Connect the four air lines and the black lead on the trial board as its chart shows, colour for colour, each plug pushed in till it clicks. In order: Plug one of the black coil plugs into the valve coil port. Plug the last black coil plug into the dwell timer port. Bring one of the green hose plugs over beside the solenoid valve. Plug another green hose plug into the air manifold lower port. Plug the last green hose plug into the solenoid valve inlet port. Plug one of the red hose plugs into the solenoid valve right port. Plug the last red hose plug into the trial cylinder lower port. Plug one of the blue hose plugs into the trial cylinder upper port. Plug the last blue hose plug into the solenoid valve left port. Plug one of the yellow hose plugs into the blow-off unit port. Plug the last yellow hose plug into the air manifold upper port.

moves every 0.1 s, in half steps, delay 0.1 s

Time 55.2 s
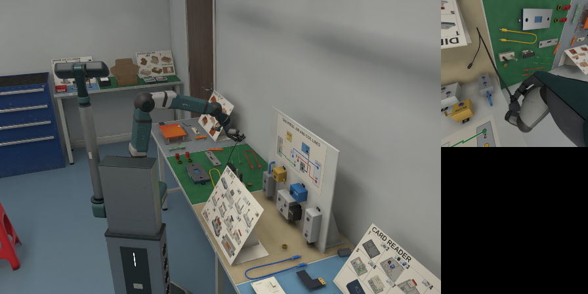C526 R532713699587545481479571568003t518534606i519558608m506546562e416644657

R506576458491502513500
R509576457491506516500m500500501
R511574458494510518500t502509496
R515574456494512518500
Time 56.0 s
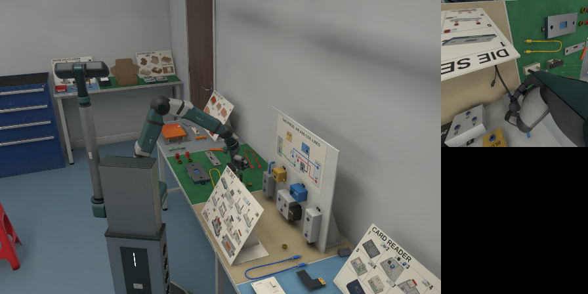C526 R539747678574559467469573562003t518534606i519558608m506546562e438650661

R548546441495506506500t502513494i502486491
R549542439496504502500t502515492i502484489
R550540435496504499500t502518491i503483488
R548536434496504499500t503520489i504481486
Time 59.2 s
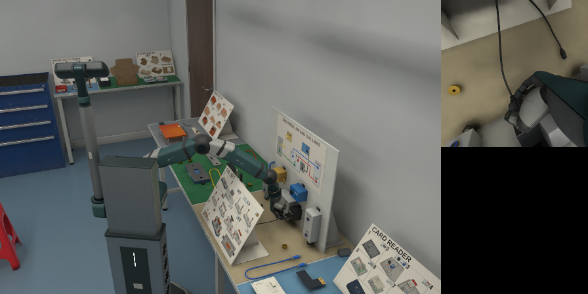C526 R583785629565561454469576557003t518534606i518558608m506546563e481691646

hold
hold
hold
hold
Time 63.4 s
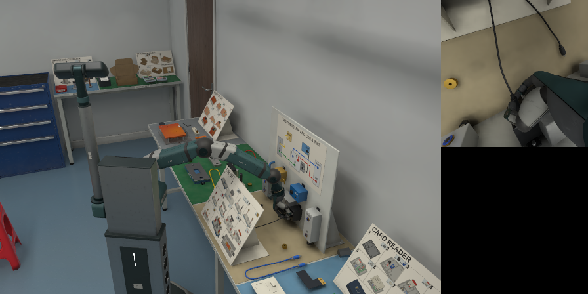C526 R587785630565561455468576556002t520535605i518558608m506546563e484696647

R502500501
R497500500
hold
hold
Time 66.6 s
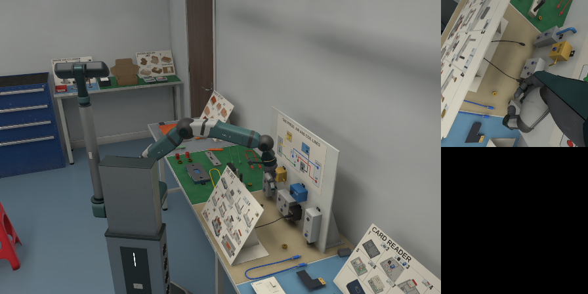C526 R562735608521573435516563576013t517527606i518567608m506544574e464668639

B505500497
B515500491
B527499480
R499500504 B537499468
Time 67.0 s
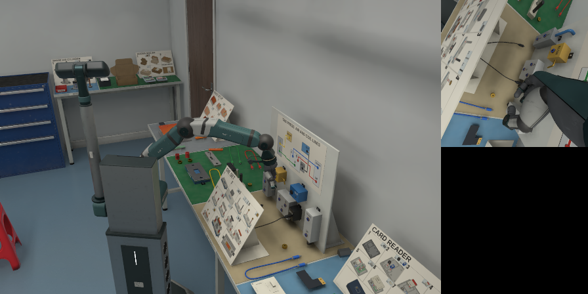C526 R563735613520573435516563576013t517527606i518567608m506544574e465668645

B546498461
B554497456
R502500501 B560496453
B565495453
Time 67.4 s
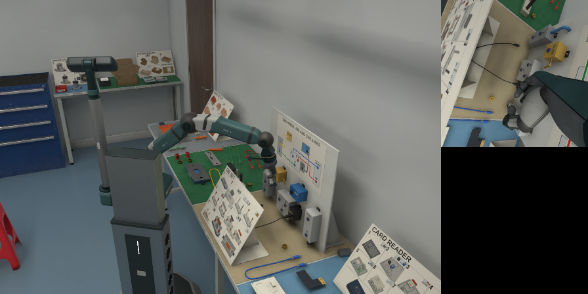C526 R562735618513573433524563574013t517527606i518567608m506544574e468668660

R500500500 B568495453
B568495456
B566495458
B563495461
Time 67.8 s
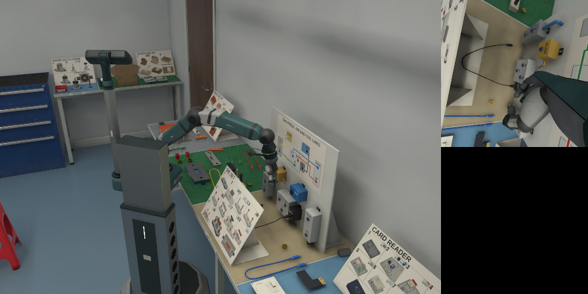C526 R563735625504573432534563570013t517527606i518567608m506544574e476668680

B558496467
B551497473
B542497478
R500500497 B533497483
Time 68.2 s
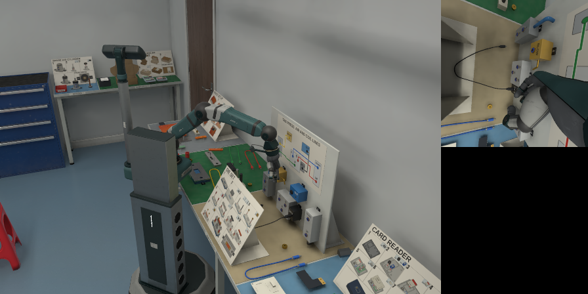C526 R565735632498573432540563567013t517527606i518567608m506544574e482668692

R500500500 B522498491
R500500500 B510498498
hold
hold
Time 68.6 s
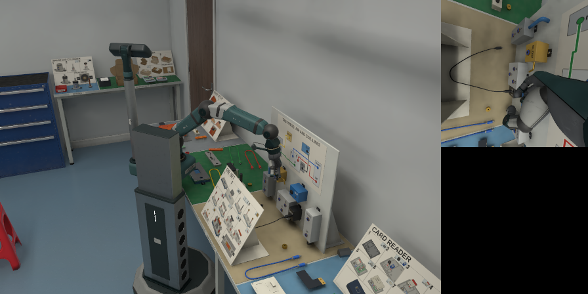C526 R566735635496573432542563566013t517527606i518567608m506544574e486668699

hold
hold
hold
hold
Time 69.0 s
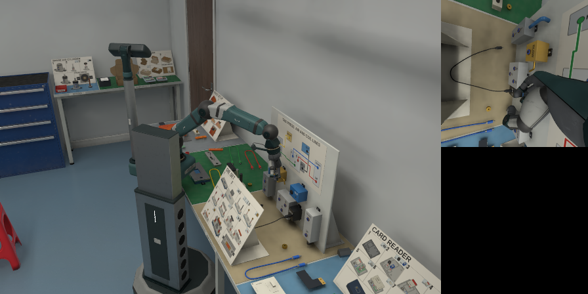C526 R566735634496573432542563566013t517527606i518567608m506544574e485668699

hold
hold
R488504506502514497500 B500500500
R476510512505530494500
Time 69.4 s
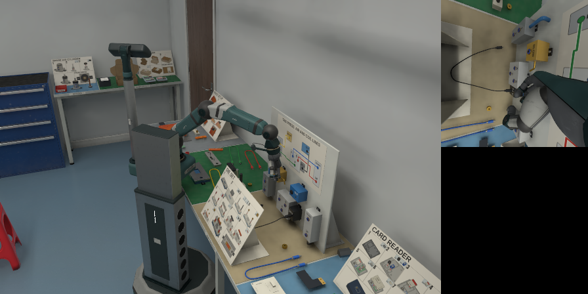C526 R565735635494574433545562564013t517527606i518567608m506544574e485668699

R467514521507540490500
R466516527508544489500
R465520531509548487500
R466524532509548487500
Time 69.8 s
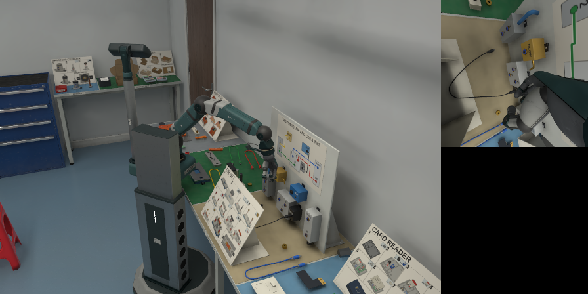C526 R557739640480579442568554549013t517527606i518567608m506544574e479661702

R467526535509548487500
R469530539511548485500
R471532543511548485500
R475534544512546484500
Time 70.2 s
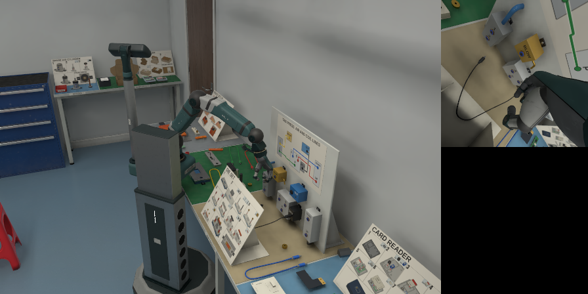C526 R550746649471585457587542525013t517527606i518567608m506544574e473656707

R479538546512546484500
R479540549513546482500
R484542553513546479500
R489544556514544478500
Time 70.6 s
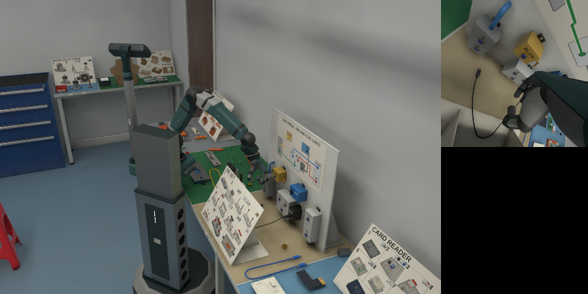C526 R545755660471593476596529496013t517527606i518567608m506544574e468653711

R494546560514542478500
R497550565515542476500
R504554570517540473500
R510556571518538471500
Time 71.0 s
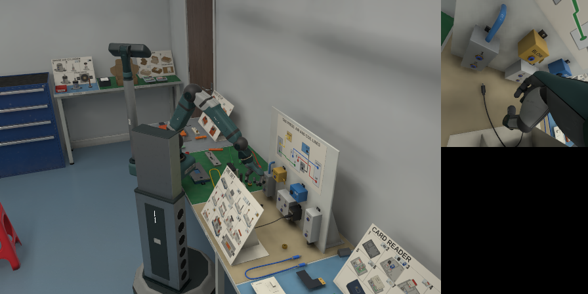C526 R545766674484599494594513468013t517527606i518567608m506544574e467651714

R512554565518536471500
R509550556521536471500
R507546542521538471500
R504544528523538472500
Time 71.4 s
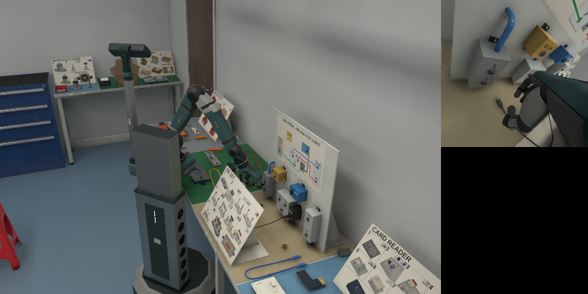C526 R548777686506599510583501444013t517527606i518567608m506544574e472653715

R503542510522538474500
R501542496522538474500
R500542480520538475500
R498540466521538478500
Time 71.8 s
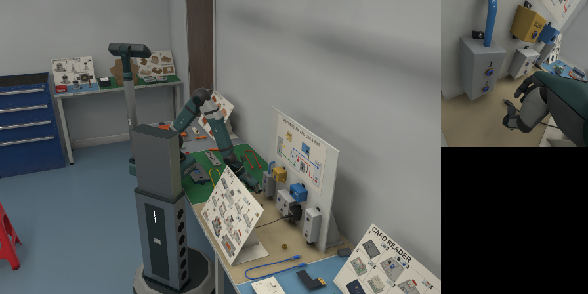C526 R549785686529593521564497423013t517527606i518567608m506544574e479659711

R495536459517534480500
R496528462512526484500
R496516475506516492500
hold
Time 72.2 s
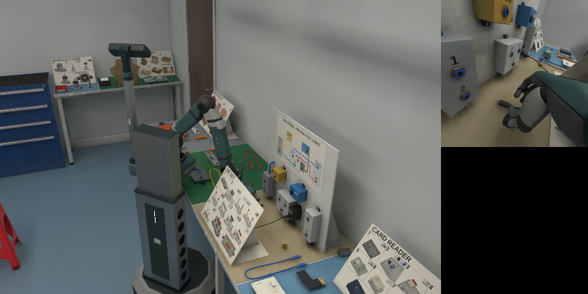C526 R549791679543587523548499412013t517527606i518567608m506544574e484663706

hold
hold
R508512496500500500500
R516524495
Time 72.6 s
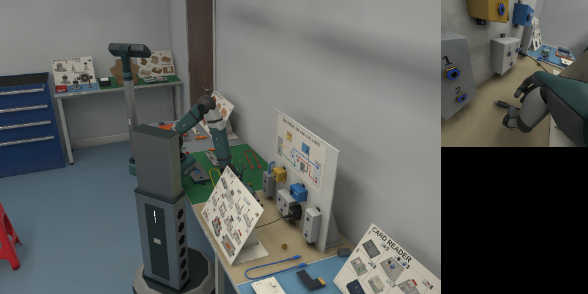C526 R549792678544587523547499412013t517527606i518567608m506544574e485665704

R524534495
R525540496501500498500
R520538500
R515536503500498500500
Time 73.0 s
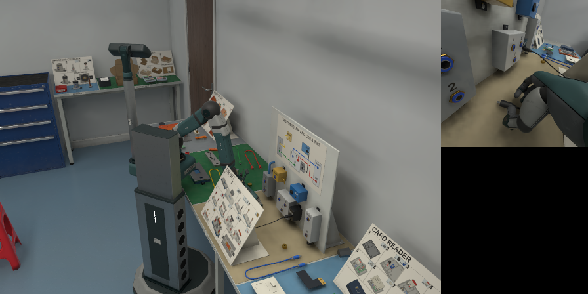C526 R554800678544587524547500412013t517527606i518567608m506544574e491672702

R510528507
R508518506500498500500
R503508502
hold
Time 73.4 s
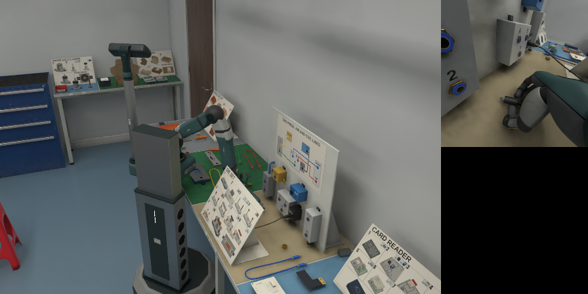C526 R556804679544587524548500413013t517528606i518566608m506544574e494676701

hold
Rt500500501
Rt500505500i500495500
R500504500
Ri500495500
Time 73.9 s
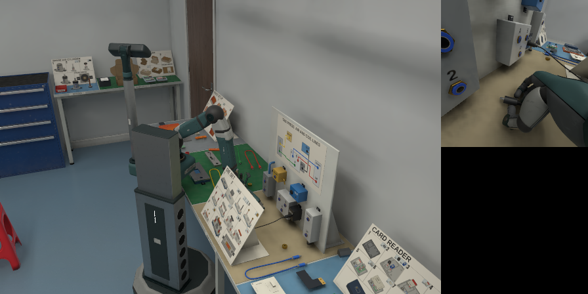C526 R556804679544587524548500413010t518529606i518564608m506544574e494676701

Ri501495500
R499504502i501495500
Rt499497500
Rt500501500i500497499
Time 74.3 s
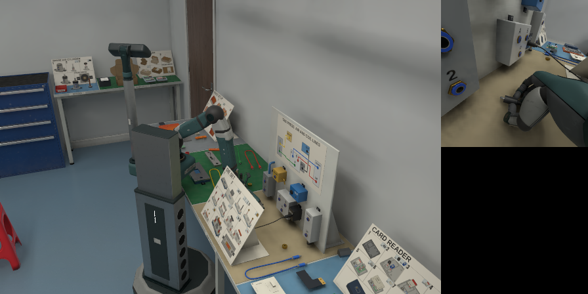C526 R556804678544587524548500413005t518532606i519559608m506544574e494676701

Rt501507497i501493496m500500498
R499504502t501513494i502488493m500500497
Rt501514494i502487493m500500497
Rm500500497
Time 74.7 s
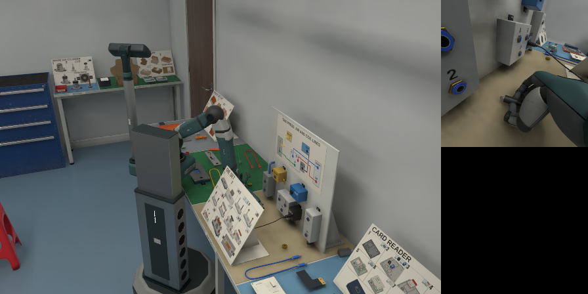C526 R556804679544587524548500413003t518533605i519557606m506544572e495676701

Rt501513494m500500497
Ri496489494m500500497
Ri494491495m500500497
hold
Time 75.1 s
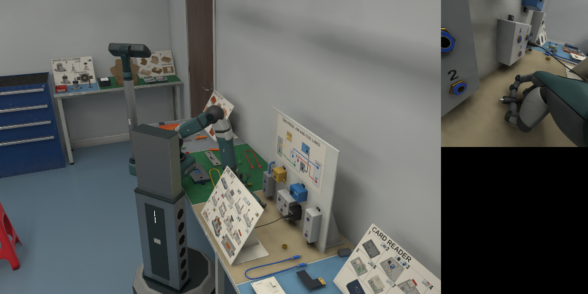C526 R556804679544587524548500413001t518534606i527556607m506544568e494676701

R500498500t502519489i495485491m500500497
R501484498t502520488i500481487m500500497
R501464498503502500500i502480487
R502444497506506499500t502516491i502483489m500500497
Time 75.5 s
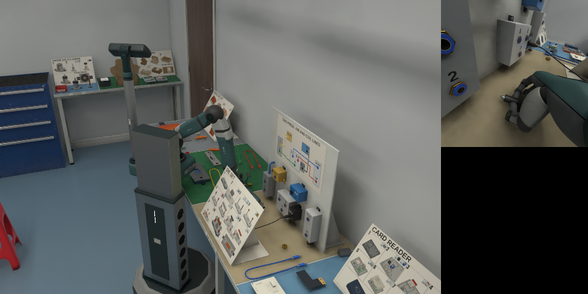C526 R556803679543587524548500413001t517535606i520558607m506544565e494675701

R504426498508508499500t501512494i502486493
R506410499512512497500t501509495i502488494m500501498
R503400502515514496500
R501396506517516497500t501510495m500501500
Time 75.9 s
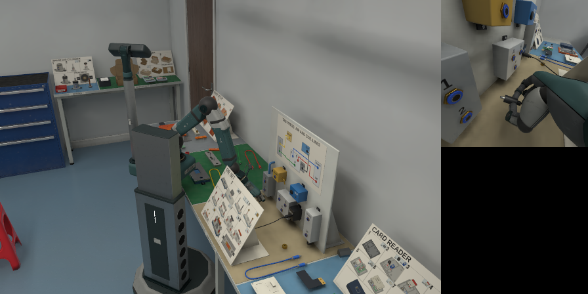C526 R557785678547584527542506409002t517534606i520557608m506544562e481660708

R498396506518518496500t501511494i501487492
R494396508518518496500t501513493i501485491
R491396509518518496500t502516491i502483489
R491396506516518495500t502518490i503481487
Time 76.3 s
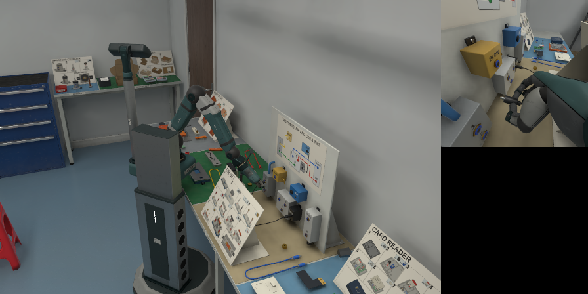C526 R556762680554578531530517406002t516534606i519557608m506545562e464650717

R498398496513518492500t503520488i504480485
R509400484509514491500t503522487i504478484
R524408468501510488500t503520488i504480486
R535420452493506485500t502516491i503483489m500501499
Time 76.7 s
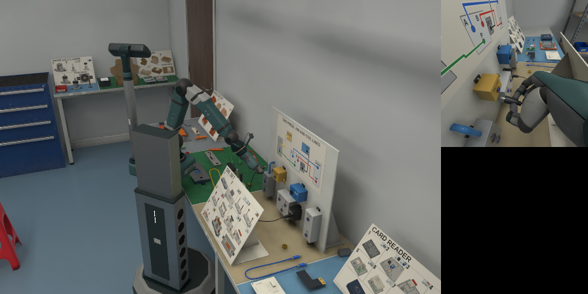C526 R557740678562572531520524405002t515534606i519557607m506545562e453646722

R544436440488504486500t502512494i503486492
R547454435483500485500t501510495i502487493
R545468439482498487500i502487492
R536480447484498491500t501513493i503485490m500499501
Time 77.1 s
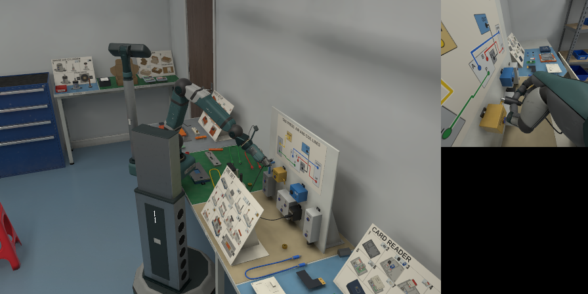C526 R567727665570568523520512403003t514534607i519557608m506546561e457647719

R523490462488500493500t503516491i502484489
R509496481t504517490i501483489
Ri502483488
Rt503513494i502486491m500501499
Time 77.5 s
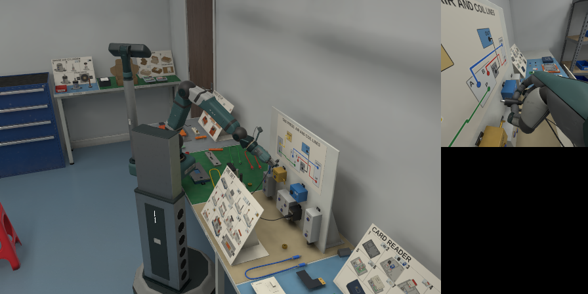C526 R571725658572566519521505402002t512534606i519556607m506545562e459648717

R500502500t503509495i502489493
hold
Rm500500501
B498500501
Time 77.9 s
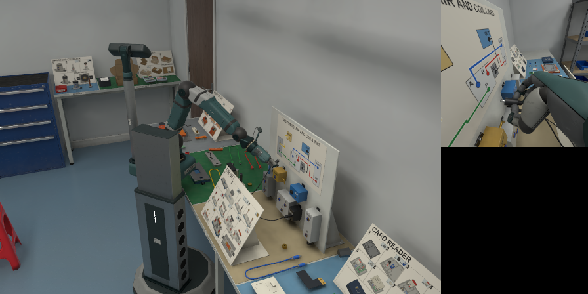C526 R571725658572566519521505402002t513534606i519557607m506546561e459648717

R500500500500500500500 B487500505
B472500512
B460499516
B456499517
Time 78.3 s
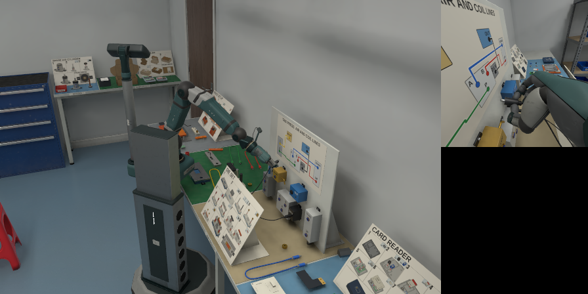C526 R569725655572566521523505403002t513534606i519557607m506546563e455648709

B462500513
B477500507
hold
hold
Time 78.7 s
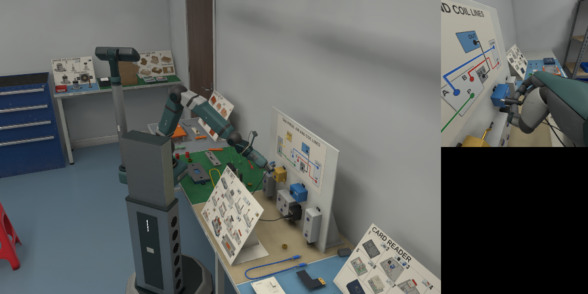C526 R565725647571566523527505404002t513534606i519557607m506546563e450648699

hold
hold
hold
hold
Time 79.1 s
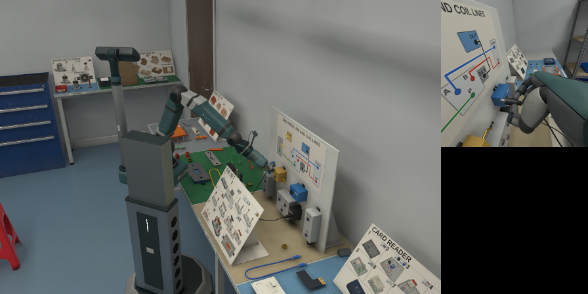C526 R565725648571566523527505404002t513534606i519557607m506546563e450648700

hold
hold
hold
hold
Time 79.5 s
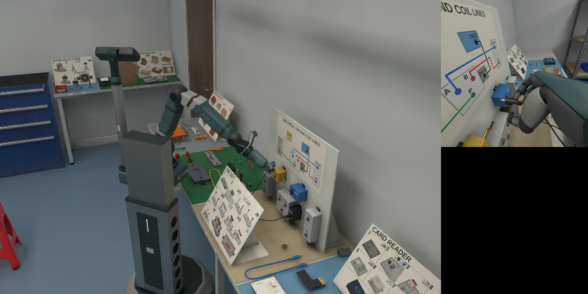C526 R565725648571566523527505404002t513534606i519557607m506546563e450648700

hold
hold
hold
hold
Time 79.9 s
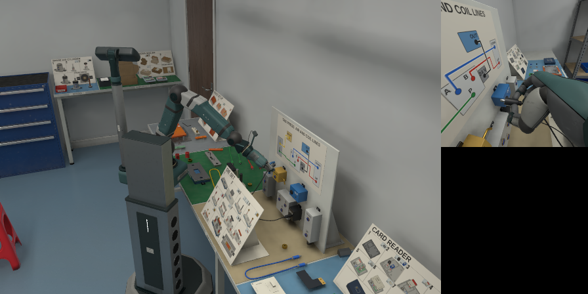C526 R565725648571566523527505404002t513534606i519557607m506546563e450648700

hold
R498500499
hold
R498498499
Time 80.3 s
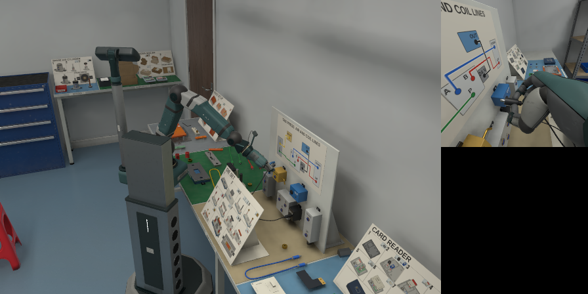C526 R565725648571566523527505404002t513534606i519557607m506546563e450648700

R493488490499504494500
R484476474498508486500
R487470451499512487500
R498470432504514495500
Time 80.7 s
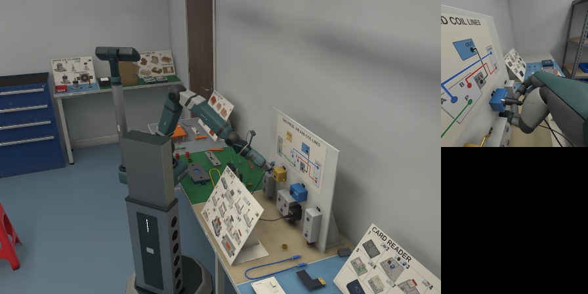C526 R563721643577561519522503402002t513534606i519557607m506546563e448648700

R521496421507514500500
R539528422509512504500
R545558431512508511500t503511494i503486491m500499500
R540574445513504517500t503514492i503484489
